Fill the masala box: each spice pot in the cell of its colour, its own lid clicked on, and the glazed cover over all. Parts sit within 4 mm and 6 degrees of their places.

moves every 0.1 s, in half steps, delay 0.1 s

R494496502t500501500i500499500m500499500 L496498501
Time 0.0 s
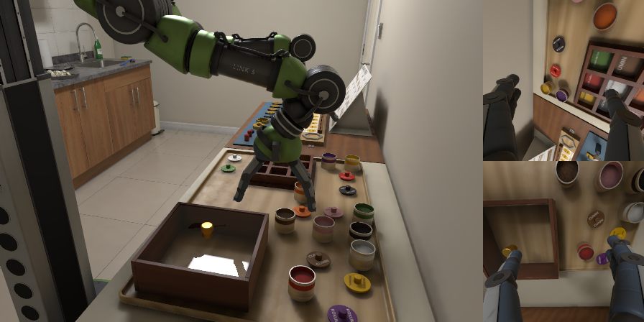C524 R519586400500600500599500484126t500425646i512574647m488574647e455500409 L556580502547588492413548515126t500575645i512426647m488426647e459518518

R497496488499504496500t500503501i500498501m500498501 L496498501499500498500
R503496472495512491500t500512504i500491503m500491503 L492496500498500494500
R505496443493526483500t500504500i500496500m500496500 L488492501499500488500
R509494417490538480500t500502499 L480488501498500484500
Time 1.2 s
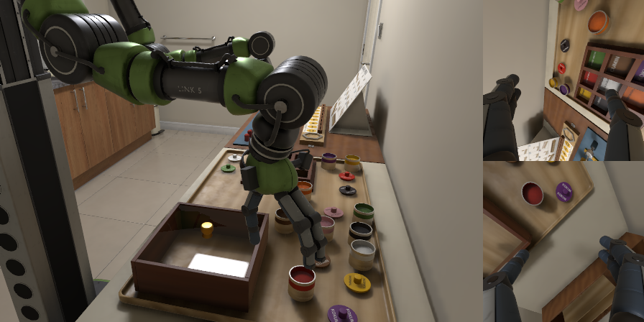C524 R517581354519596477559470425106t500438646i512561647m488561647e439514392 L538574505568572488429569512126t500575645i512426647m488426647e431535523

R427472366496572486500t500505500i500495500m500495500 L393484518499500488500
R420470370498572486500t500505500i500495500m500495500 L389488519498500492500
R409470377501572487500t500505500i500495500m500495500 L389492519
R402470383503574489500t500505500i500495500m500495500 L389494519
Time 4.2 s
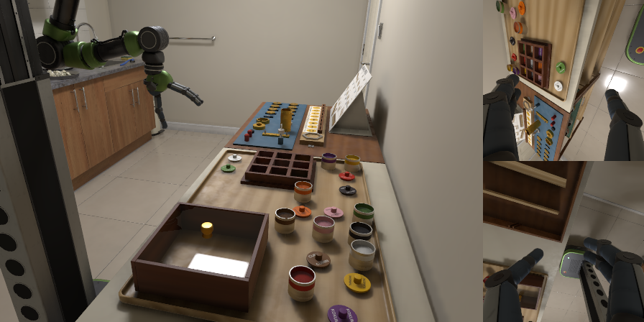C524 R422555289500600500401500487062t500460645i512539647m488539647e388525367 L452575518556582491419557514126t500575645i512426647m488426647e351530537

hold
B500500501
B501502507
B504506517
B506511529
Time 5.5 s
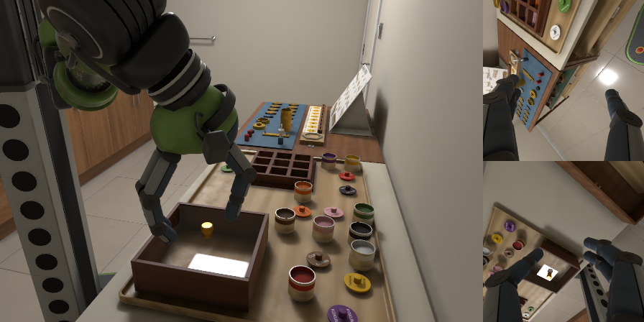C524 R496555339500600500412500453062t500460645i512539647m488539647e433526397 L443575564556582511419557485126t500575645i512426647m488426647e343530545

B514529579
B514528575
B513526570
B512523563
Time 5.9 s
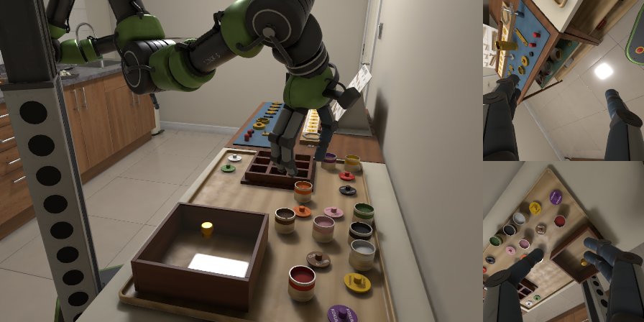C524 R531555383500600500425500434062t500460645i512539647m488539647e457526426 L429575590552582523425557467126t500575645i512426647m488426647e335530549

B510520556
B508516546
L496498498500500500500 B507513535
B505508523
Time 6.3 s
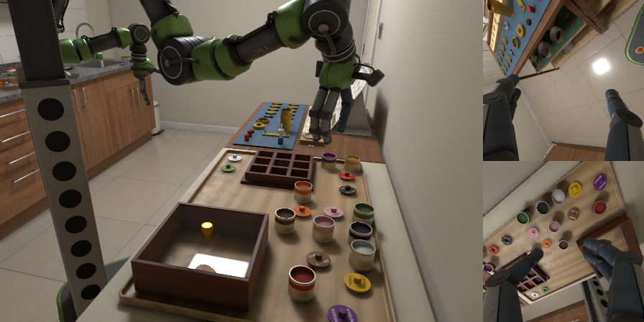C524 R549554417500600500436500424062t500460645i512539647m488539647e470525449 L416575606548582531431557455126t500575645i512426647m488426647e329530551

B502504512
hold
L497498496500500500500
hold
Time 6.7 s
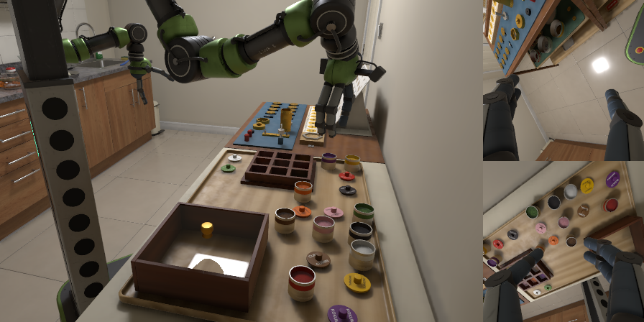C524 R552555424500600500438500422062t500460645i512539647m488539647e473525456 L413575609547582532432557453126t500575645i512426647m488426647e327530551

hold
hold
hold
R497502501 L497504501
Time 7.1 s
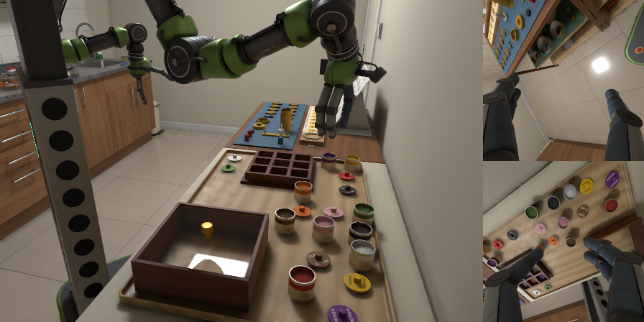C524 R552555424500600500438500422062t500460645i512539647m488539647e473526456 L413575608547582532432557453126t500575645i512426647m488426647e328530551

R498514499e501514498 L498514499e499514502
R498528499e501528498 L498528499e499530502
R497542501e500544500 L497544501e500546500
R497554501e499552502 L497558501e500552500
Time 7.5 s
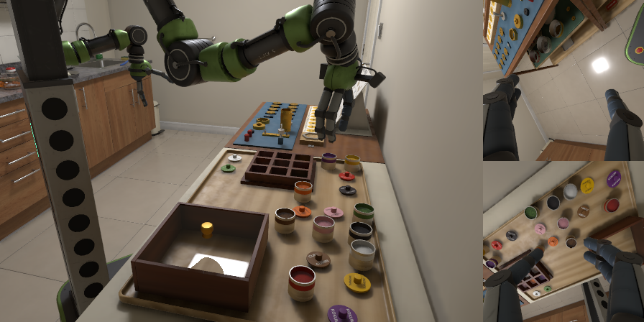C524 R552558423500600500438500422062t500460645i512539647m488539647e473527456 L413578608547582532432557453126t500575645i512426647m488426647e328532551

R496562503e497556501 L496564503e498554499
R497562501e497556501 L497564501e498554499
R497554501e500554500 L497556501e500554500
R497550501e500554500 L497552501e499554502
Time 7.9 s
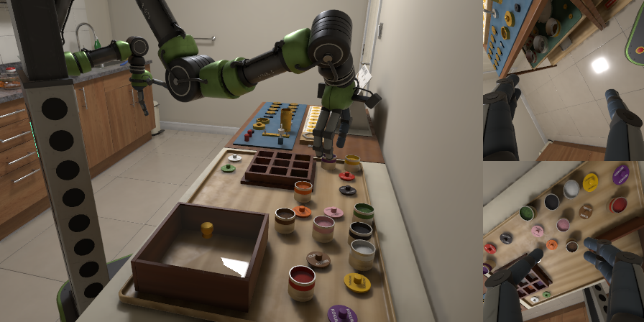C524 R552567424500600500438500422062t500460645i512539647m488539647e472536456 L413587609546582532432557453126t500575645i512426647m488426647e327541551

R497550501e500554500 L497552501e499554502
R497552501e500554500 L497554501e500554500
R497552501e500554500 L499554502e500554500
R497550501e501552498 L499552502e500554500
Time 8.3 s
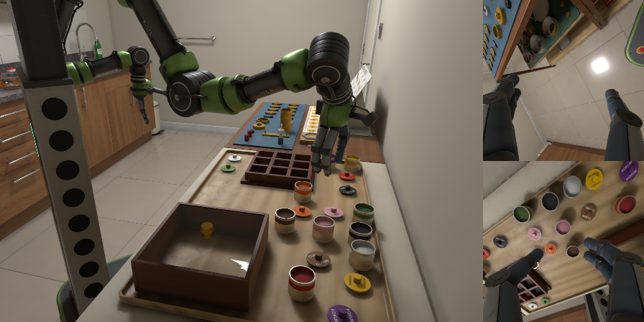C524 R552577424500600500438500422062t500460645i512539647m488539647e472545456 L413597608547582532432557453126t500575645i512426647m488426647e327550551

R497550501e500552500 L499552502e499554502
R497550501e500552500 L497552501e499554502
R497550501e500554500 L497552501e499554502
R497550501e501554498 L497552501e500554500
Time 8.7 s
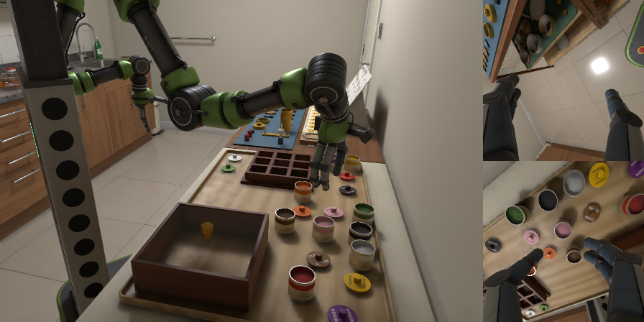C524 R552586424500600500438500422062t500460645i512539647m488539647e472554456 L413606609547582532432557453126t500575645i512426647m488426647e328559551

R497544501e503552499 L497546501e500554500
R499534502e504546497 L497536501e501550503
hold
hold
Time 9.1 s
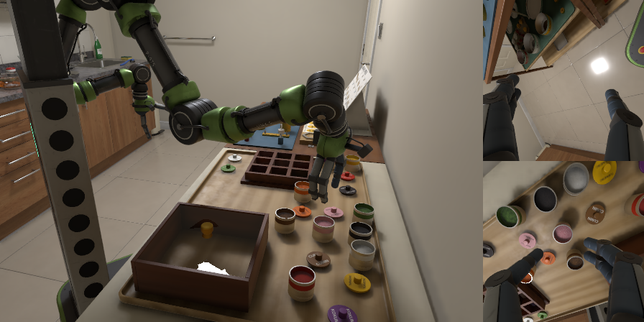C524 R552593424500600500438500422062t500460645i512539647m488539647e472563456 L413613609547582532432557453126t500575645i512426647m488426647e328567551

R497500501
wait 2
E493499
E472495
E440489
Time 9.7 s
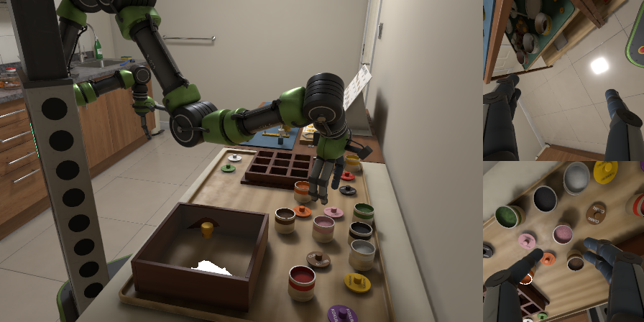C524 R552593424500600500438500422062t500460645i512539647m488539647e473564456 L413614609547582532432557453126t500575645i512426647m488426647e328569551

E406482
E382478
E374476
E383478
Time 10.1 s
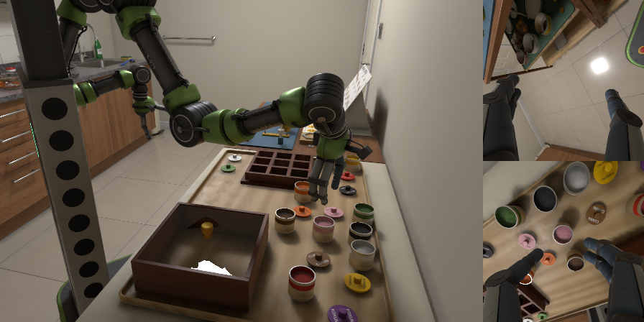C524 R552594424500600500438500422062t500460645i512539647m488539647e473564456 L413614609547582532432557453126t500575645i512426647m488426647e328569551

E408483
E444489
hold
hold
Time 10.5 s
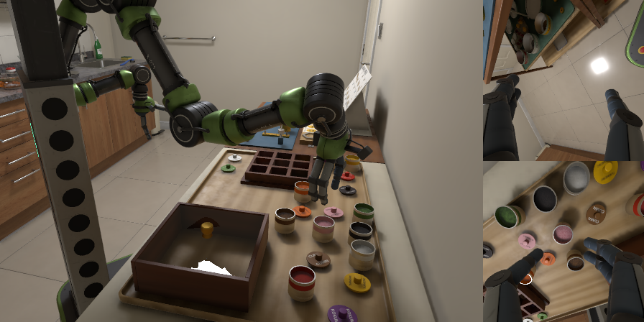C524 R552594424500600500438500422062t500460645i512539647m488539647e473564456 L413614609547582532432557453126t500575645i512426647m488426647e328569551

hold
hold
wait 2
R498508501
R499518502
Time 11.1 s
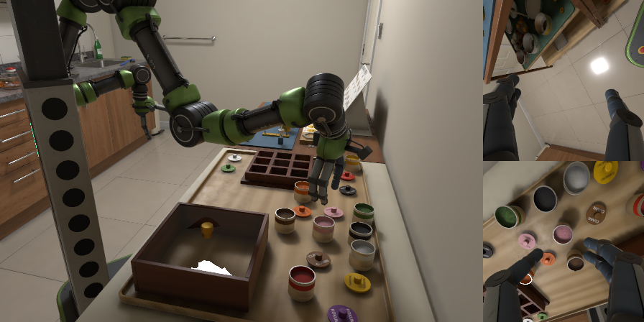C524 R552594424500600500438500422062t500460645i512539647m488539647e473564456 L413614609547582532432557453126t500575645i512426647m488426647e328569551

R499536502
R499548502
R499548502
R499540502
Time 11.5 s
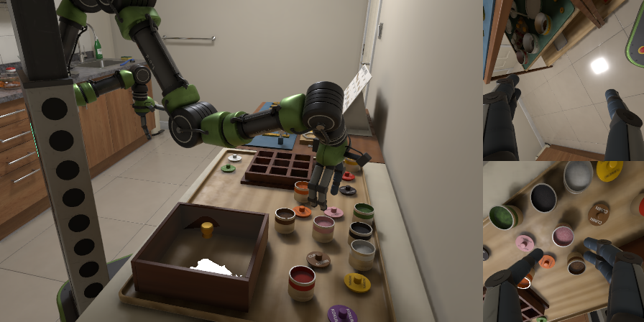C524 R552599424500600500438500422062t500460645i512539647m488539647e472565457 L413614609547582532432557453126t500575645i512426647m488426647e328569551

R498524501
R496516501
hold
hold
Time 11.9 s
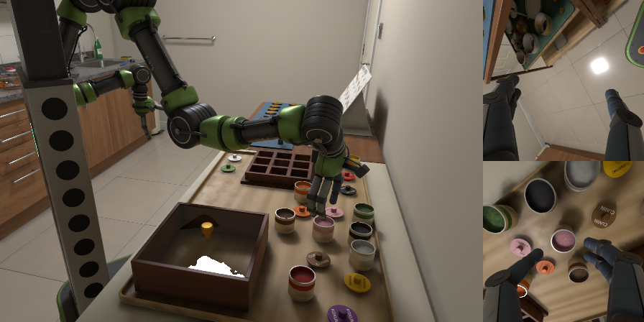C524 R552604424500600500438500422062t500460645i512539647m488539647e471566457 L413614609547582532432557453126t500575645i512426647m488426647e328569551

R498500501
hold
hold
R498510501t500503500i500498500m500498500
R501522502t500507500i500495500m500495500
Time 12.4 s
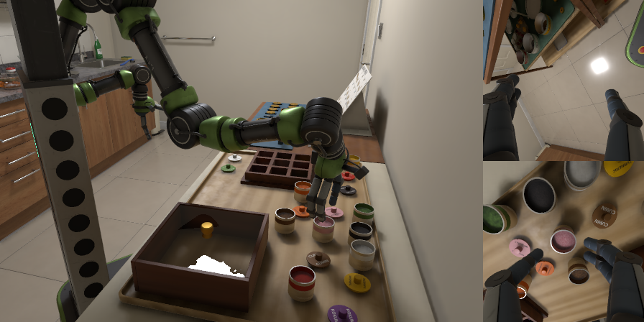C524 R552605424500600500438500422062t500460645i512539647m488539647e471566458 L413614609547582532432557453126t500575645i512426647m488426647e328569551

R499538502t500502500i500498500m500498500
R499544502t500507499i500494499m500494499
R498542501t500502500i500498500m500498500
R498534501t500507499i500495499m500495499
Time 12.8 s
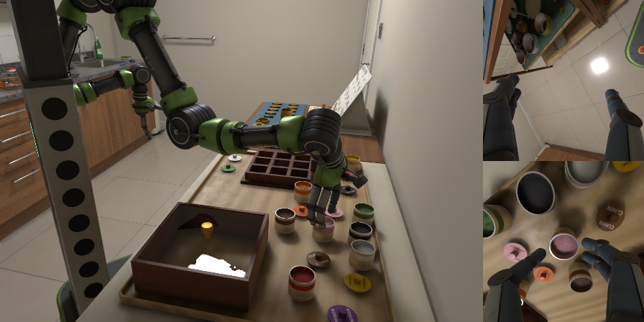C524 R552611424500600500438500422052t500466645i512534646m488534646e470567458 L413614609547582532432557453126t500575645i512426647m488426647e328569551

R498522501t500504501i500495501m500495501
R498514501
Rt500499501i500500501m500500501
Rt500506499i500496499m500496499
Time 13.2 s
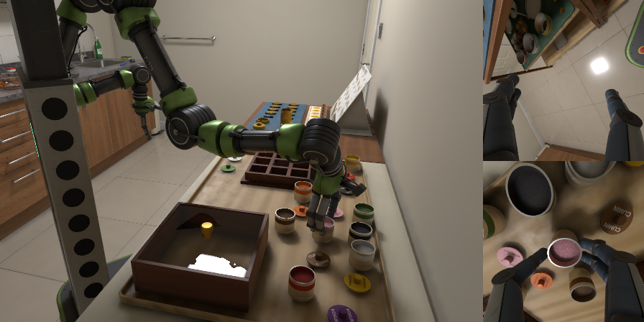C524 R552615424500600500438500422045t500469646i512531647m488531647e470567458 L412614609547582532432557453126t500575645i512426647m488426647e328569551

Rt500512497i500491498m500492498
Rt500517495i500488497m500488497
hold
Rt500516496i500486497m500487497 L498500501
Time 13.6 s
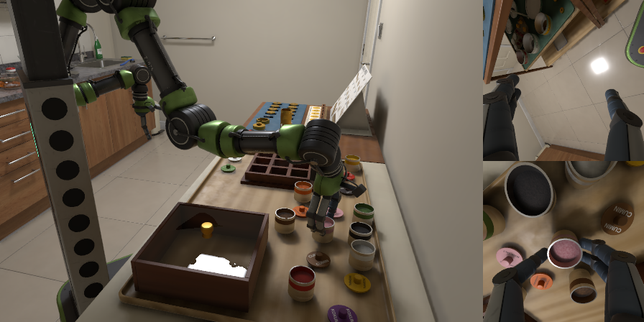C524 R552616424500600500438500422043t500471645i512531647m488530647e470567458 L413614609547582532432557453126t500575645i512426647m488426647e328569551

R498490501m500486497
R498474501
R496454514
R489438534
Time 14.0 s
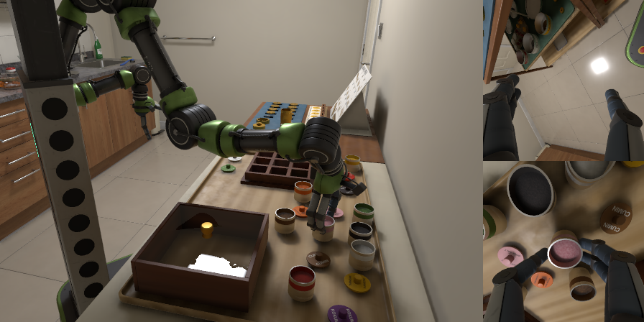C524 R552614424500600500438500422042t500471645i512531647m488530647e470567458 L413614608547582532432557453126t500575645i512426647m488426647e328569551

R479436566
R472444598
R467456618
R465468631
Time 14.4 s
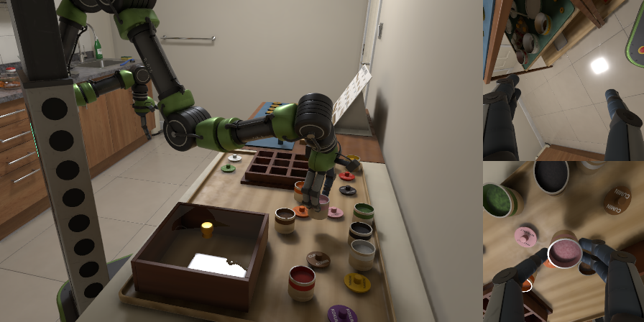C524 R549604435500600500438500422042t500471645i512531647m488530647e467570463 L413614608546582532432557453126t500575645i512426647m488426647e328569551

R463476633
R463482633
R463482633
R463482633
